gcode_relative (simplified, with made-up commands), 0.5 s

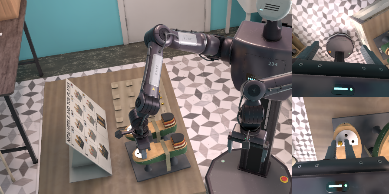R 551 -378 969, 0 1 -100, -76 -65 0, 21. L 511 34 1109, 0 0 -100, 0 -100 0, 110. Base. Camera 1447 171 2241, -64 -36 -67, -43 90 -8

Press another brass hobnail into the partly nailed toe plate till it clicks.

T1 G91 G1 X-2.4 Y-0.8 Z12.8 A0.0 B0.0 C0.0 S23.7
